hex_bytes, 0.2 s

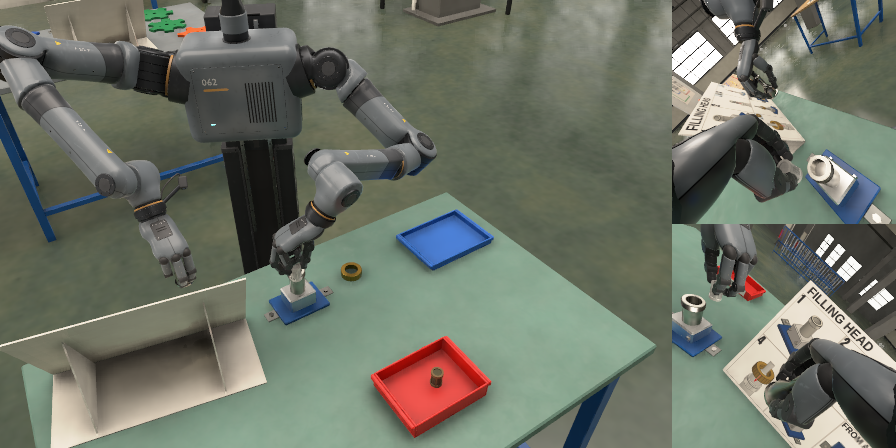R -350 797 851, 0 100 0, 55 0 -84, 23, tips 17 25 124, 25 65 124, 6 64 124, -14 43 57. L -113 801 877, 0 100 0, 97 0 25, 17, tips 17 -28 124, 25 -61 125, 6 -63 124, -14 -43 56. Base. Camera 960, -2 62 79, 100 3 0

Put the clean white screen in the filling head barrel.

800800800800800800E9A80080080080080080080080080080080080082980380280C7B980EFB8800800800800800800800800800800800800800800800
